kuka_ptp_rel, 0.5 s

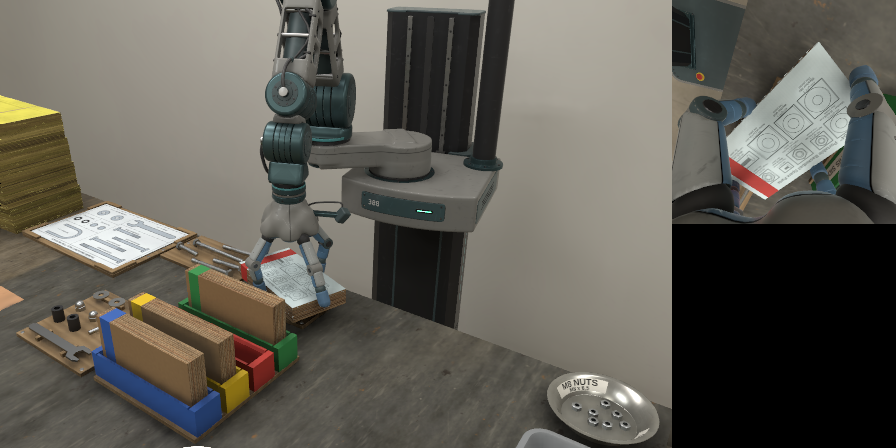R joints 57 -68 20 137 0 24 42, 414 -89 67, 0 0 -100, 86 -52 0, 105, tips 0 -61 157, 110 0 149, 0 64 157, -111 0 149. Torso joints 581. Base. Camera 1273 377 620, -83 -36 -41, -40 91 1

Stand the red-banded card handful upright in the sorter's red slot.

PTP_REL {A1 -0.63, A2 0.17, A3 -0.51, A4 0.91, A5 -0.10, A6 -0.35, A7 28.16}
GRIP(90.6)
SET_index({index_x -2.7, index_y 0.0, index_z 1.4})
SET_ring({ring_x 1.2, ring_y 0.0, ring_z 0.4})
